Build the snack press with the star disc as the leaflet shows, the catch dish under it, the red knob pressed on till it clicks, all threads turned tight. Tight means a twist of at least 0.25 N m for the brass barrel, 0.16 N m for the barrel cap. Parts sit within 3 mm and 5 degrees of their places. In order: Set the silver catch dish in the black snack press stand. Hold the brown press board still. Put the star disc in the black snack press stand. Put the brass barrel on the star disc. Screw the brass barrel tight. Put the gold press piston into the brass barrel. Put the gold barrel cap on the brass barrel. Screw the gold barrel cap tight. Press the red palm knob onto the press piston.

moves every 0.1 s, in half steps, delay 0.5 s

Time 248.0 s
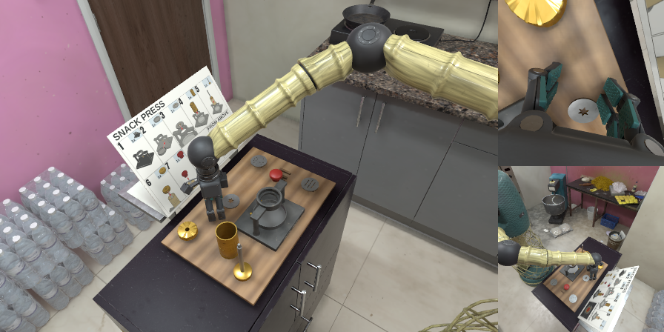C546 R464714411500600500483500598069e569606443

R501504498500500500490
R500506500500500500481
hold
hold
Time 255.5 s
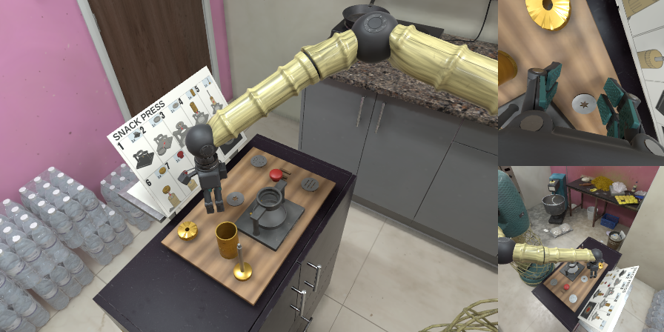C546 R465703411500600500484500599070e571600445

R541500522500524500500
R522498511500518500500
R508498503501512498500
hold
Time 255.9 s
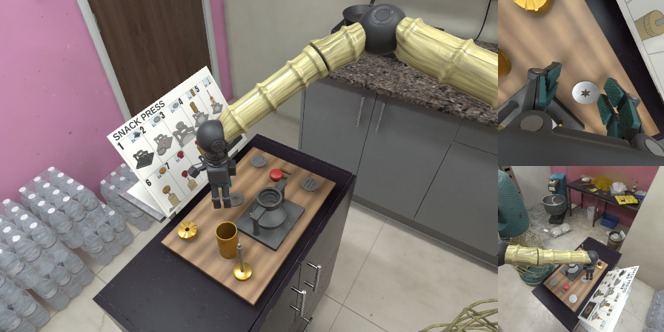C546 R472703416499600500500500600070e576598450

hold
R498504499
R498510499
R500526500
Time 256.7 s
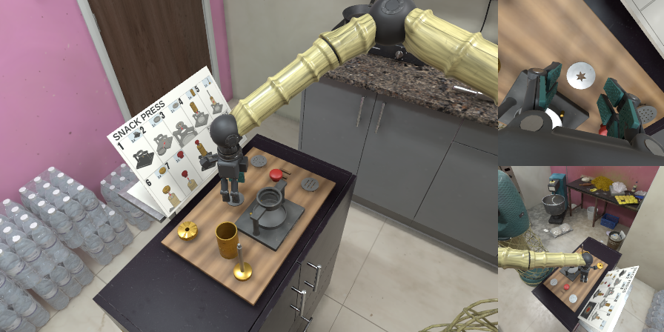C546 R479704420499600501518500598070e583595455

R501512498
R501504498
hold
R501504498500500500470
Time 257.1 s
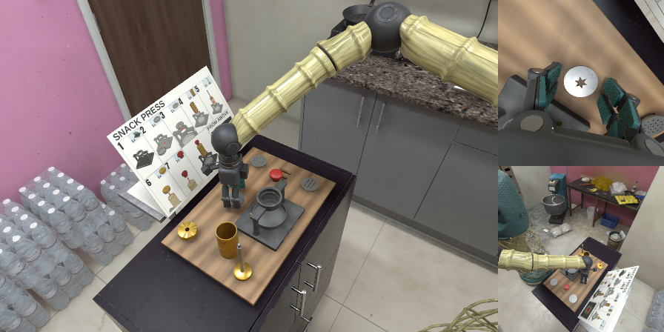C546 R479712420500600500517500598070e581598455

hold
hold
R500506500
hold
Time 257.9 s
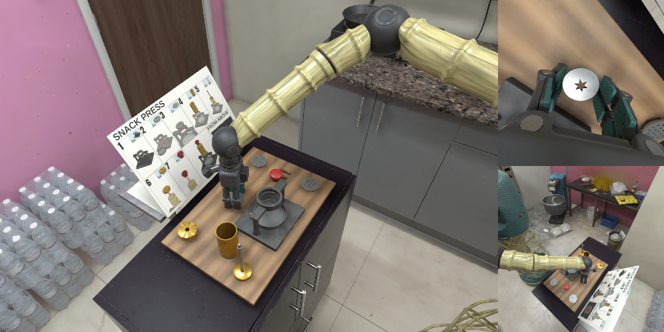C546 R479713420500600500517500598055e580600454

R500498500
R500482500
R501462498500498500500
R505434494500488500500
R513416489500478500500
R519402484501466498500
R524402480500456497500
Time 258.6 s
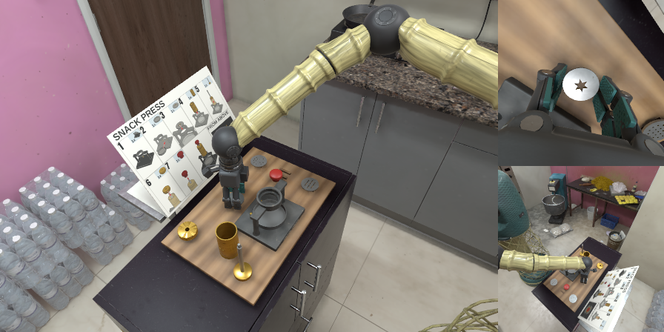C546 R479713420500600500517500598055e580600454

R530410475500440497500
R538424471498428499500
R542444469500422500500
R542466466501422498500
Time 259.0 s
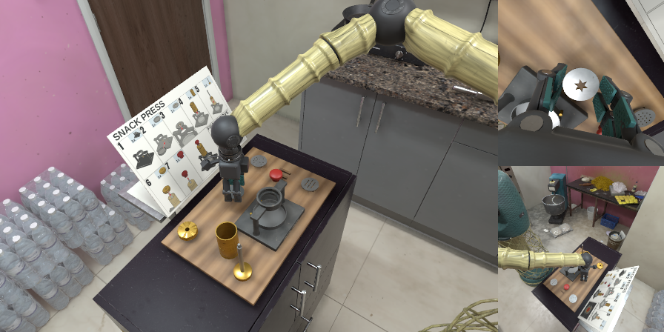C546 R480701419499600500509500600055e584593456

R542482466500422497500
R541492468500420497500
R541498468498422499500
R541500468498424499500
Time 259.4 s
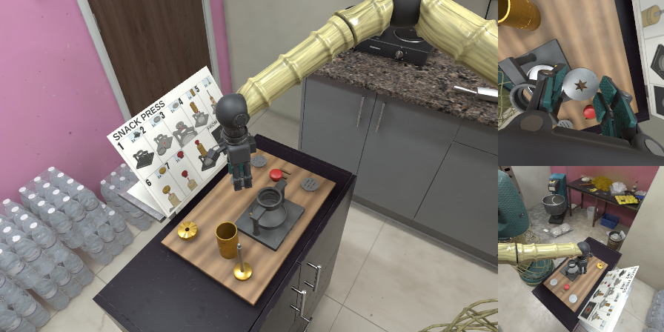C546 R487682414499600500467500594055e591585460

R538504471500430500500e513510512
R533510475500438500500e509516511
R524518480501456498500
R515522489500472497500
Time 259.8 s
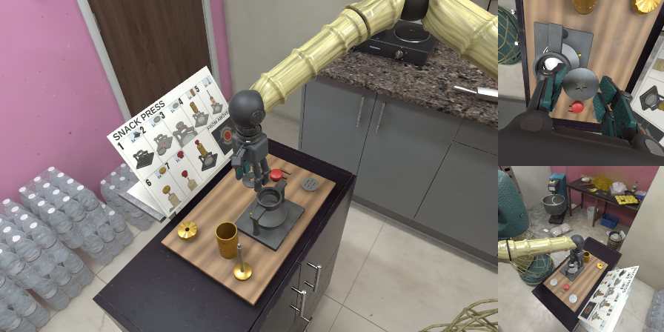C546 R496677407500600501420499560055e596583463

R506518495
R502510497500496500500
hold
hold
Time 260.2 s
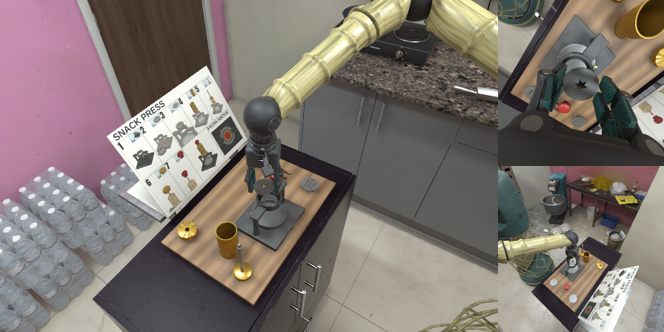C546 R504678401499600500401499512055e599585466

hold
R500502500499500502500
R500506500
R503512500500500503500
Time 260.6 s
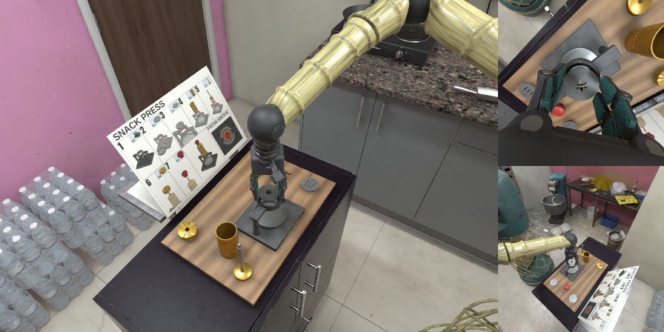C546 R506682400500600500400500499055e599587466

R503514500
R501512498
R500506500
R500502500
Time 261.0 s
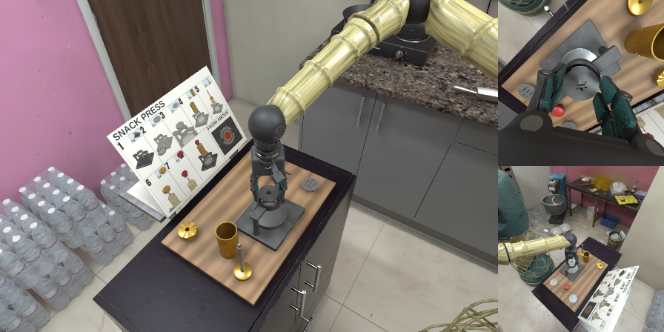C546 R506683400500600500400500499055e599587466

hold
hold
R500500497500500500513
hold
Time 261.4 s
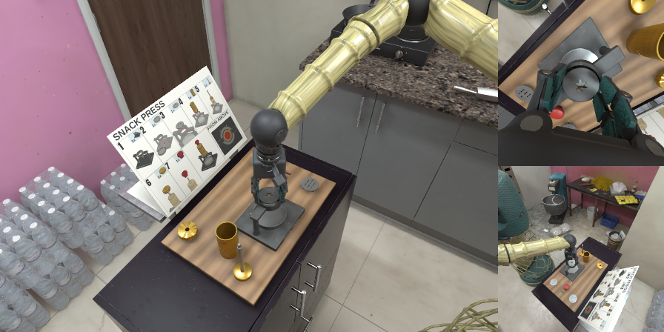C546 R506686400499600500400499499055e599588466

hold
hold
hold
hold
R500496500
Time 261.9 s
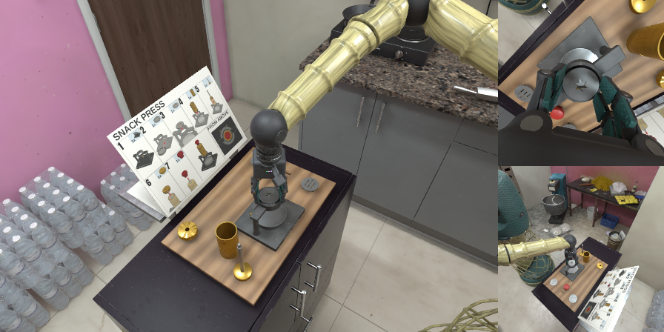C546 R506686400499600500400499499061e599588466

R500490500
R496476495500496500500
R489464487500490500503
R466472468500472500500
R441488448500450500506
R426506435501438498500
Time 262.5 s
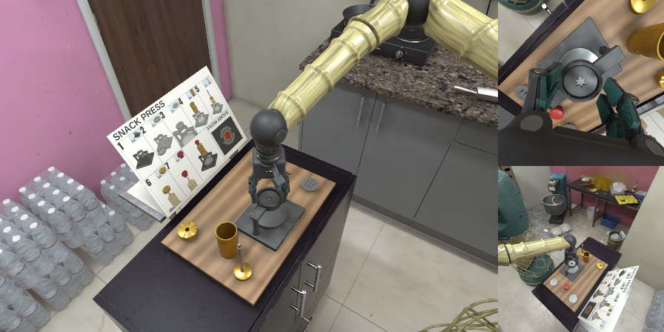C546 R506685400499600500400499499068e599588466

R421512431501434498503
R425514434500434500500
R433512439499438502500
R446510451500452503500
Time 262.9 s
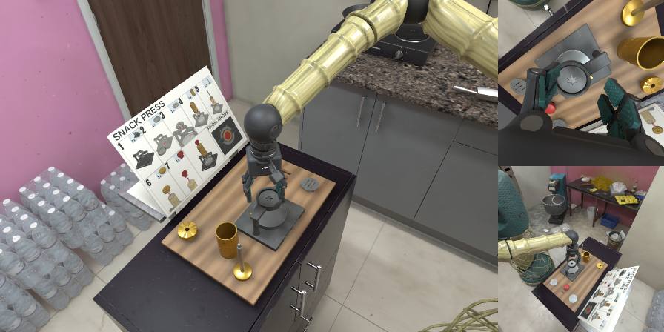C546 R501680396498600500401498484074e596586464

R460508464500466503500
R476504478499480502500
R489500487499488502500
hold
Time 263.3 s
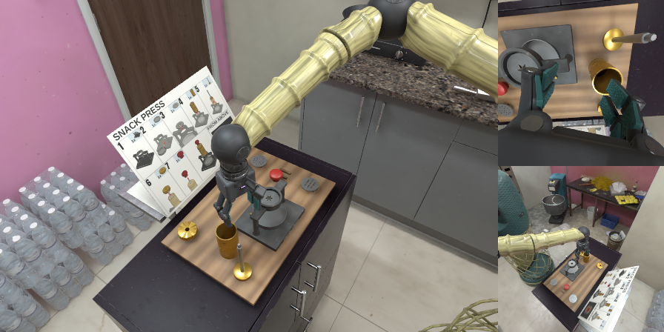C546 R485682382500600500420500440078e579589451

hold
R502500501
hold
hold
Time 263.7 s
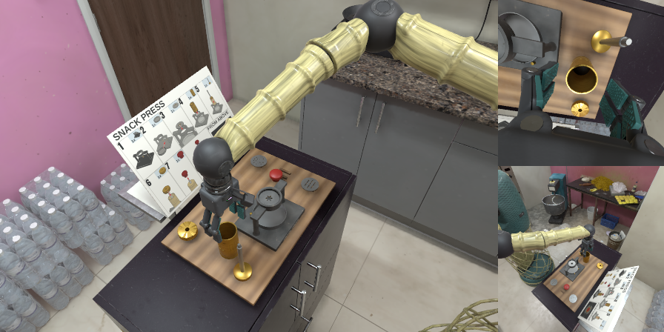C546 R477684375500600499436499423078e571592443

hold
R500500500
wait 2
R500504500
R500514500501500498500
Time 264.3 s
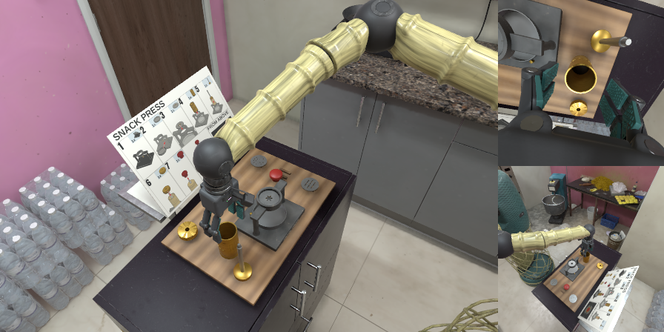C546 R477684375499600499437499422078e571592443

R501532498
R501548498
R501552498
R501546498e492528497
R501530498e496522499
R501518498
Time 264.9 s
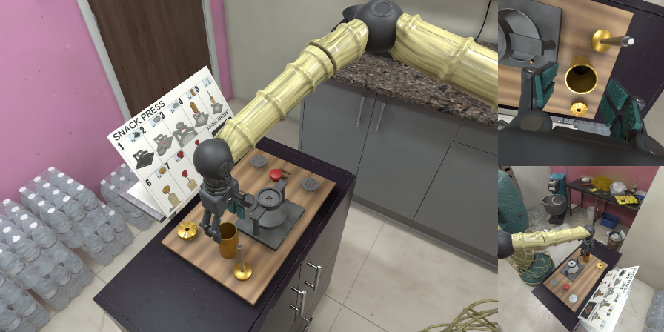C546 R477685375499600500437499422078e571593443

hold
hold
R500498500500500500463
hold
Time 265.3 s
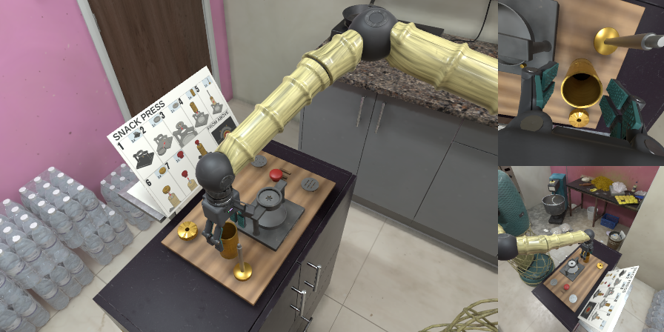C546 R477695375500600500437500422078e569598442

hold
hold
hold
hold
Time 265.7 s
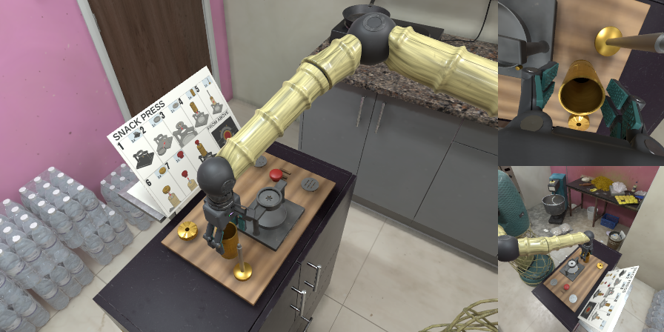C546 R477698375500600500437500422078e569599442

R501498498
R501492498
R500480500
R500464500
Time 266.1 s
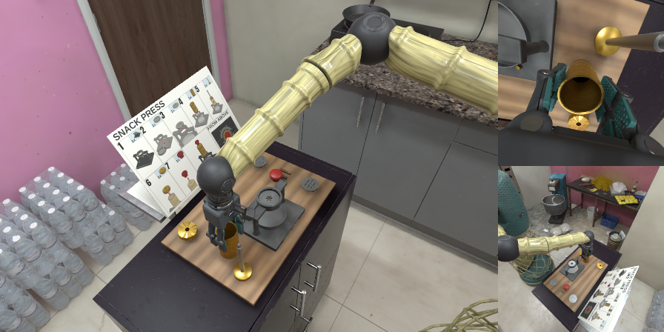C546 R477697375500600500437500422055e569599442

R506444502500496500500
R511424505500492500500
R515408513500486500500
R522404521500480500500
R533406529500472500500
R545412537501462498500
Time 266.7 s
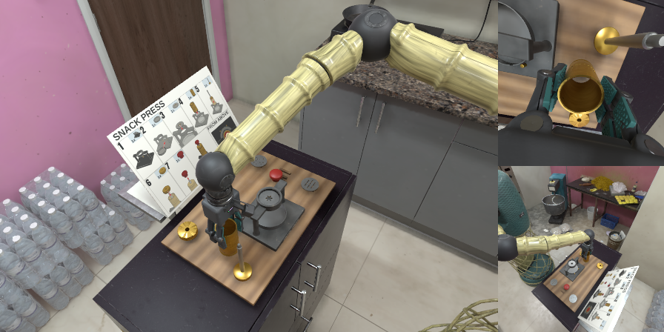C546 R477693375500600500437500422055e569598443

R560432550501450498500
R570454560500440500500
R572476564498438499500
R568492559500442497500
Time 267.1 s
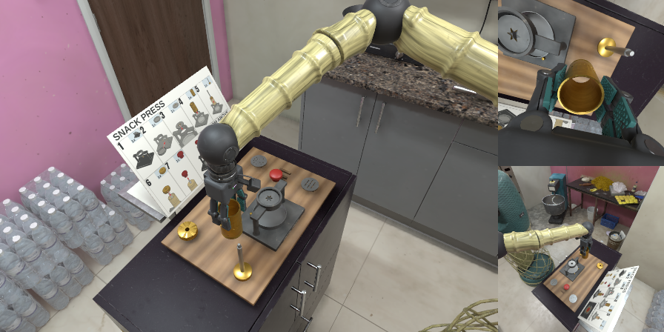C546 R481674379500600500448500415055e575589447

R557504548501452498500
R543512536500462500500
R528516520500476500500
R515518511501490498500
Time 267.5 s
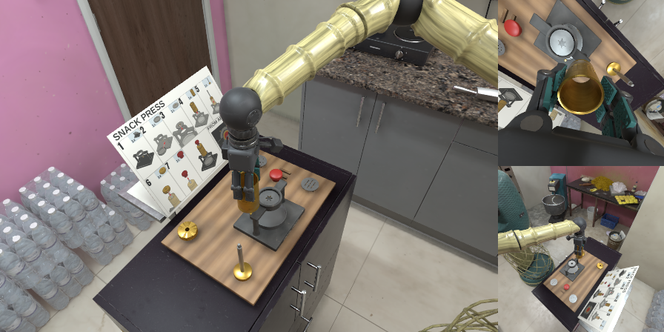C546 R494662390499600500484500401055e589584458

R503514502501496498500
R500508500
R501500498
hold
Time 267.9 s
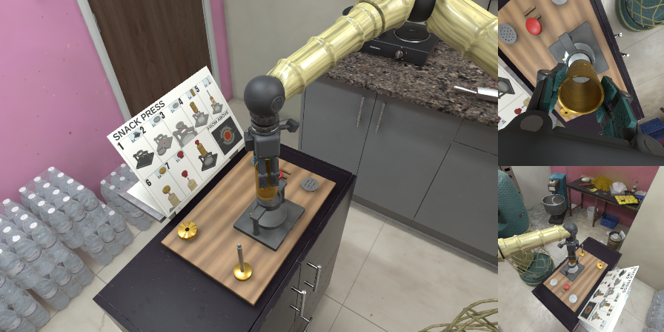C546 R505664399500600500517500401055e602586467

hold
hold
hold
hold
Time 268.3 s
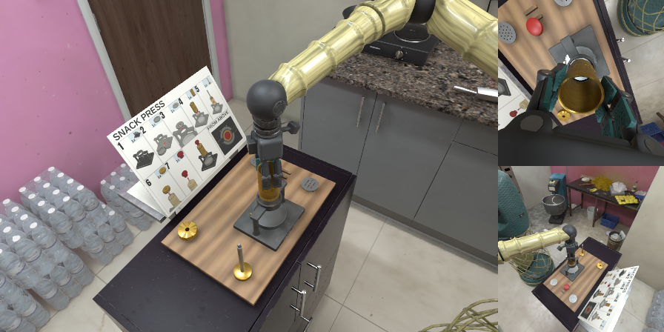C546 R506667400500600500520500402055e603588469

R502496497
R501496496
hold
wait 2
R501502498
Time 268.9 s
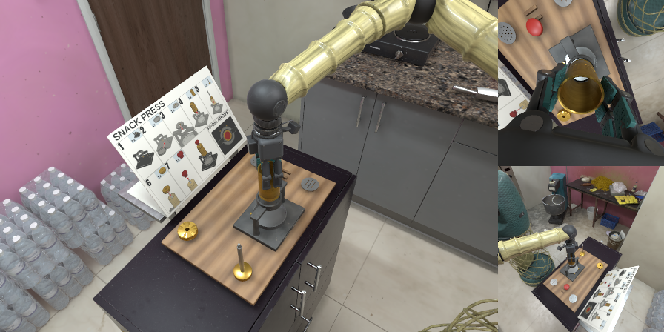C546 R506667400500600500520500402055e603588469

R500506500
R500510500502500501500e499510502
R501512498
R501510498
R498504499
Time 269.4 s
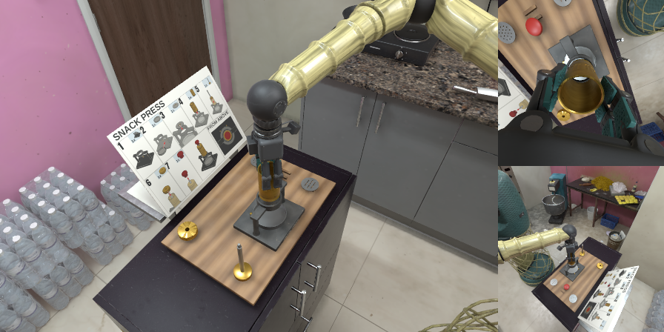C546 R506667400500600500520500402055e603588468

R501500498
hold
hold
R501500498500542500500
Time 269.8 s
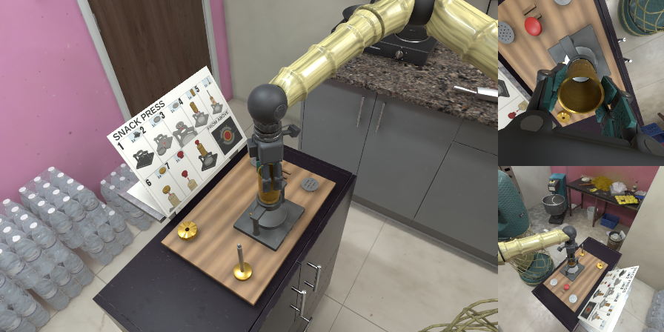C546 R506669400500600501520501402055e603590469

R501500498500584500500
R501500498500602500500
R501500498500604500500e500496500
R501500498500604500500
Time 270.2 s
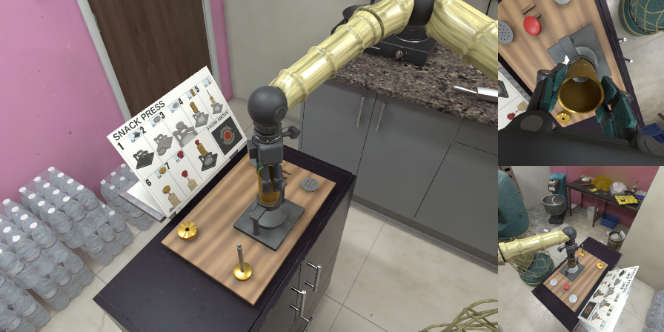C546 R506670400500600501520501402055e602590469

R501500498499604502500
R501500498502602501500
R501500498502604501500
R501500498499604502500
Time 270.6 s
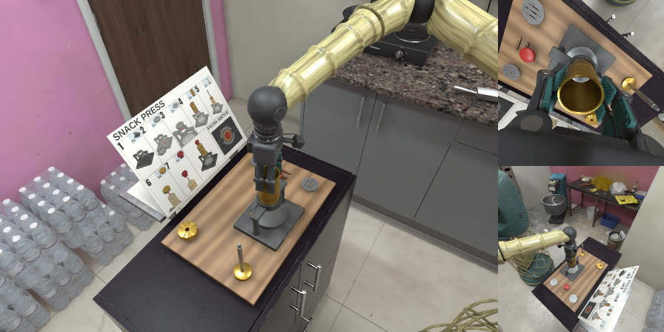C546 R506670400500600500461500408055e602588468

R501500498499604502500
R501500498499604502500e501494498
R501500498499604502500
R501500498500604503500
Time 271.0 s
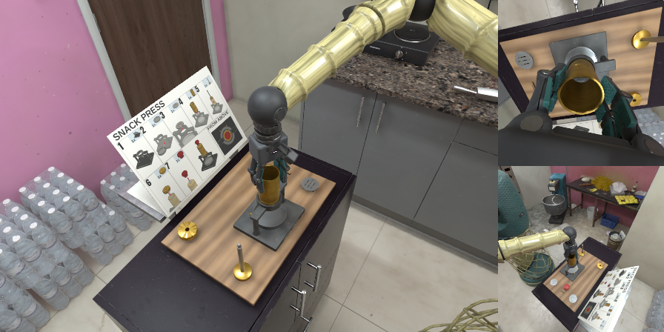C546 R506670400500600501408500461055e602586467

R501500498502604501500
R501500498502604501500
R501500498502604501500e499488494
R501500498502604501500
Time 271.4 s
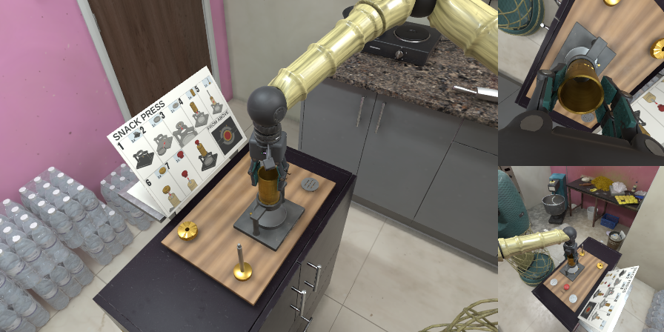C546 R506670400500600500408500538055e602583467

R501500498502604501500
R501500498502604501500
R501500498502604501500
R501500498502604501500e496484492
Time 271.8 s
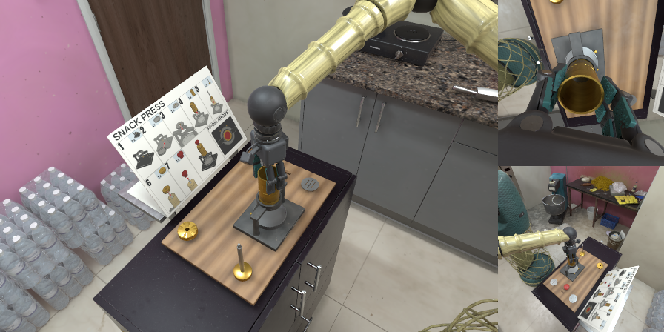C546 R506670400500600500461500592055e602580465

R500500497500604500500
R500498497500604500500
R500498497500604500500
R500498497500604500500
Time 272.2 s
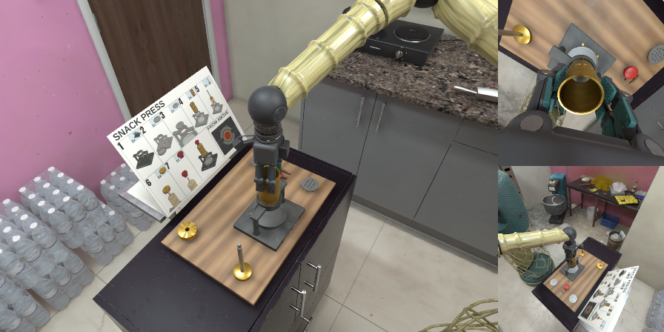C546 R506670400499600500536500593055e602576464

R500498497500604500500
R500498497500606500500e497480488
R500498497500576500500
R501498498500532500500
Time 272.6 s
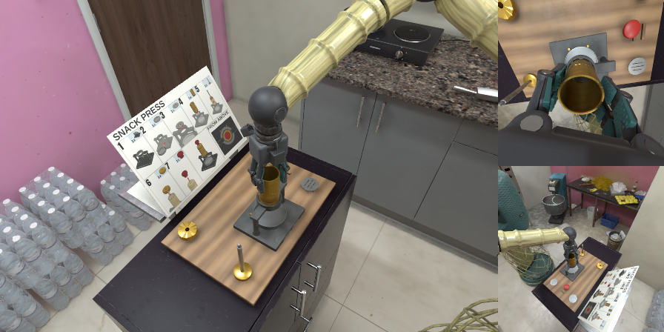C546 R506671400499600500592501540055e601572462

hold
hold
R500500497500500500513
hold
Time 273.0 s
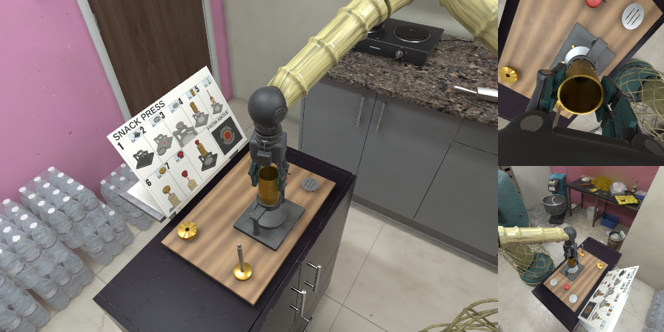C546 R506671400500600501594501466055e600567459

hold
hold
R500500500500486500500
R500500500500448500500
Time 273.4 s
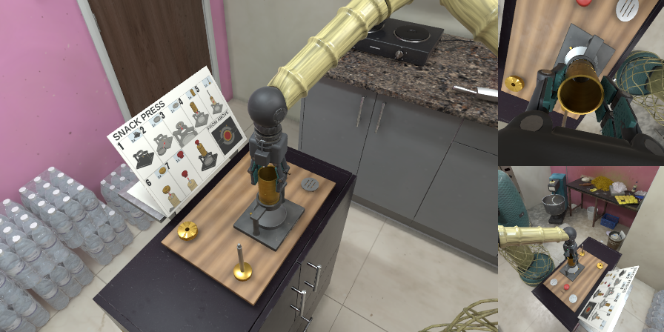C546 R506671400500600501591501460056e600566459

R501500498500414500500
R503500500500400500500
R500500500500396500500
R500500500500396500500
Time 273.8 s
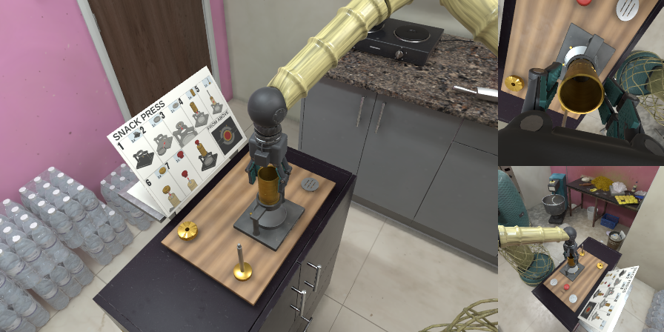C546 R506671400500600501592501461068e600566459

R501500498500396500500e503526512
R501500498500396500500
R500500500500396500500
R500500500500396500500
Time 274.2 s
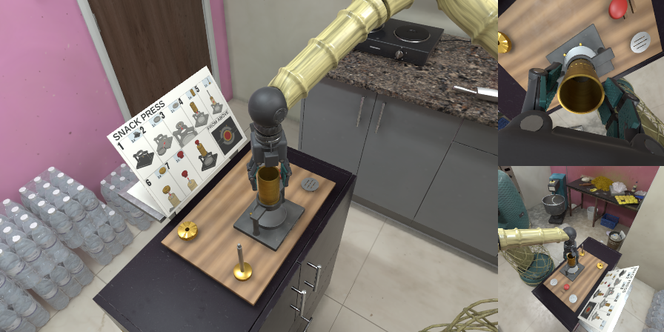C546 R506671400499600500598500522068e601570461

R500498497500398500500
R500498497500396500500e501520508
R501500498500396500500
R502502501500396500500
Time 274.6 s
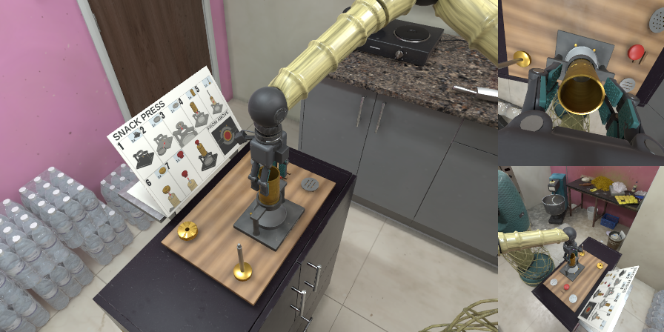C546 R506671400500600500553500585068e601575463

R500500500500396500500
R501500498500396500500e500522507
R500498497500396500500
R500500500500396500500
